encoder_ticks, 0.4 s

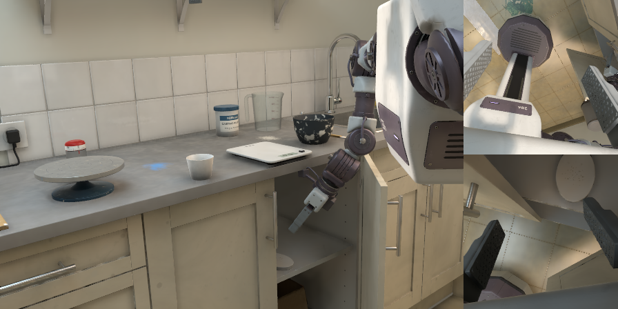R joints -5 91 -77 109 28 -28 95, 275 -557 721, 54 -21 -81, -31 -95 5, 90. L joints 163 -12 -144 72 -17 88 -159, 444 -46 1322, 0 0 -100, 0 -100 0, 104. Torso joints 708. Camera 261 707 1230, 16 -96 -23, -99 -15 -5
1993,3083,1173,3283,2370,1726,3129,90,3906,1915,410,2867,1853,3045,233,104,708

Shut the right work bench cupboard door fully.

1969,3248,1056,3458,2553,1862,2959,49,3906,1916,410,2869,1853,3043,233,104,709
